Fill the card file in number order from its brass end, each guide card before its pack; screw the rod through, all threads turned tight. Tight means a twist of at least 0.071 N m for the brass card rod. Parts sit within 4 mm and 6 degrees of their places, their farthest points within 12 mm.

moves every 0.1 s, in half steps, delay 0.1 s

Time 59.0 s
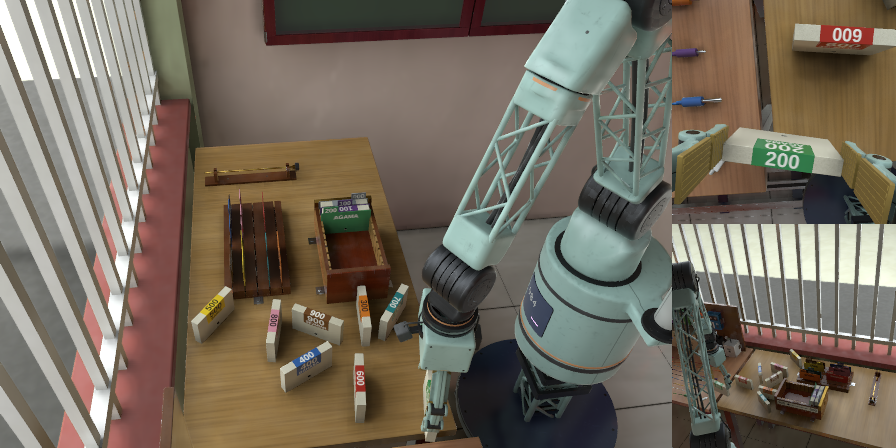C543 R549752408500600499505501600120e594566444

R473452586504464498500
R471466598504456501500
R468478604506454503500
R467484608507454501500
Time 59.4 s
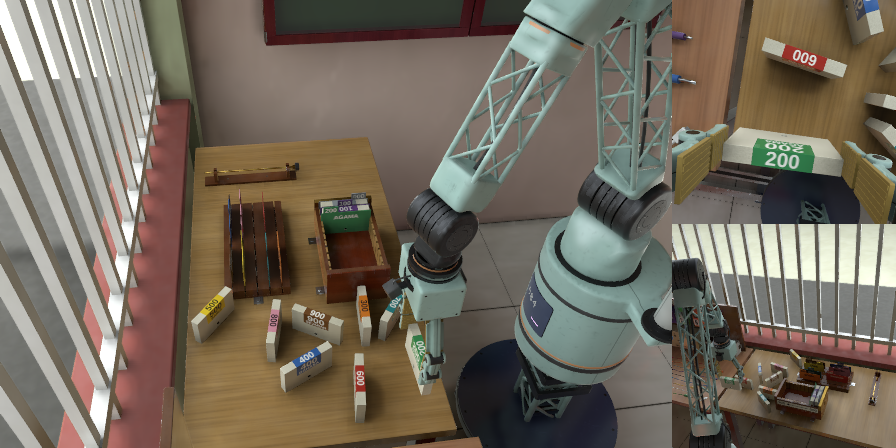C543 R544742428500600499477501597120e599559460

R466488609507454501500
R467492611507452501500
R467490611507452504500
R467490611507454504500
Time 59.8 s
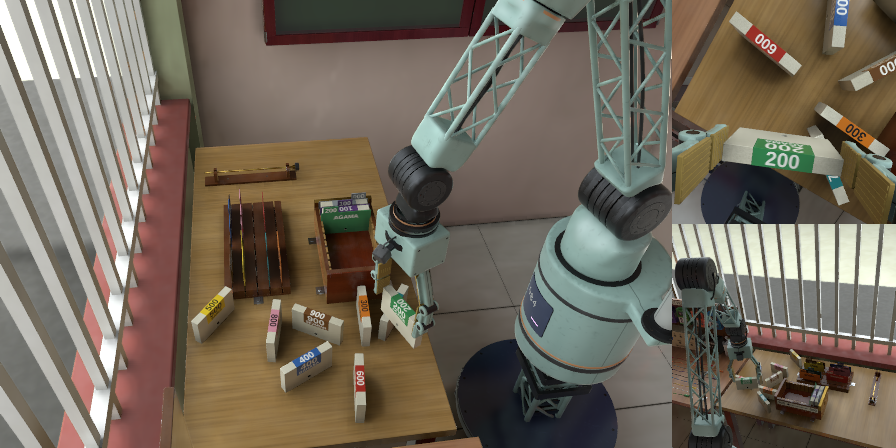C543 R537739451500600499444500583120e598556473

R467488611507454504500
R466490609507454504500
R466490609507452504500
R466490609507452504500
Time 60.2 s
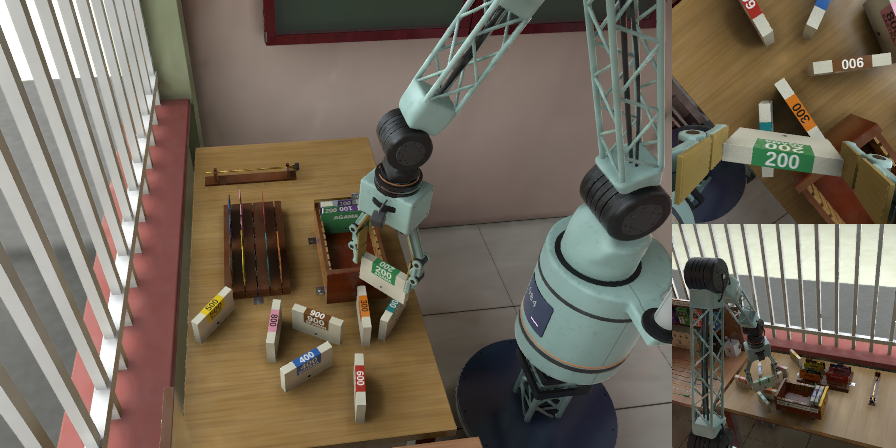C543 R530736475497600499418498558120e598555485

R467488611507454504500
R467488611507454504500
R466490612507452504500
R467490611507454504500
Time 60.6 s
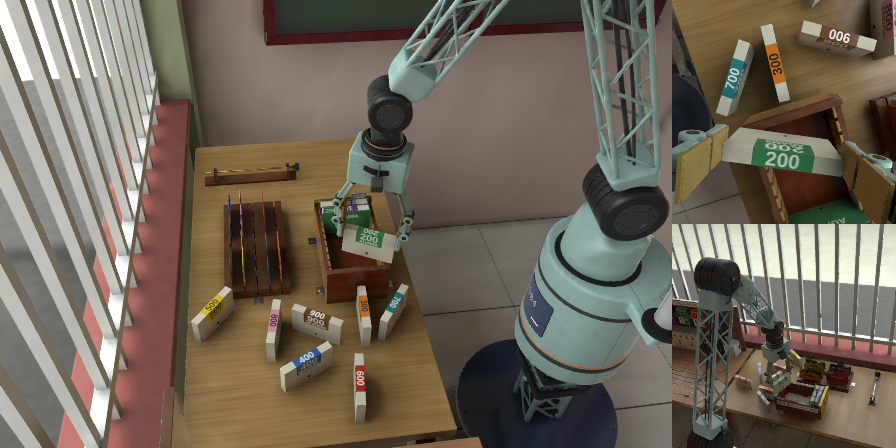C543 R522734499495600499403496525120e598555497

R467492608506456503500
R468496604506460503500
R471508595506468503500
R476518581506480503500
